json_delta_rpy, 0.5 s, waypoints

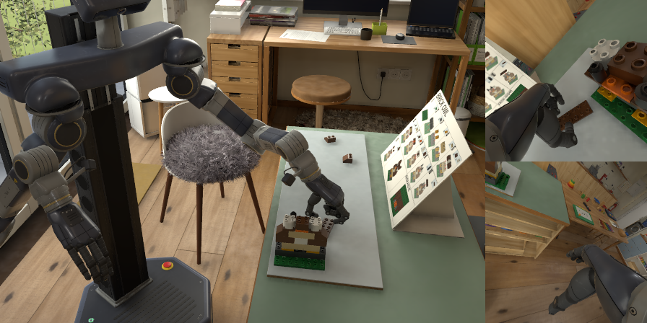R 335 -329 895, 0 0 -100, 100 1 0, 96, tips 15 -12 123, 21 106 124, 4 106 125, -13 107 122, -28 104 102. L 596 224 799, 0 1 -100, -96 -28 0, 24, tips 16 -19 106, 16 -74 107, 7 -43 74, -9 -41 66, -22 -39 59. Base. Camera 1083 -692 1601, -56 65 -51, 76 65 0

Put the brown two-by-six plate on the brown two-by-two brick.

{"right": {"position": {"x": -0.1, "y": 0.1, "z": 0.1}, "rotation": {"roll": 0.0, "pitch": 0.1, "yaw": 0.0}}, "left": {"position": {"x": 0.6, "y": -0.4, "z": -29.4}, "rotation": {"roll": -0.2, "pitch": -0.4, "yaw": -0.5}, "grip": 0.26, "thumb": {"thumb_x": -0.1, "thumb_y": 0.1, "thumb_z": 0.0}, "middle": {"middle_x": 0.0, "middle_y": 0.0, "middle_z": 0.1}, "ring": {"ring_x": 0.0, "ring_y": -0.1, "ring_z": 0.0}, "little": {"little_x": 0.1, "little_y": 0.0, "little_z": 0.0}}, "base": {"forward": 0.0, "left": 0.1, "turn_left": 0.0}}
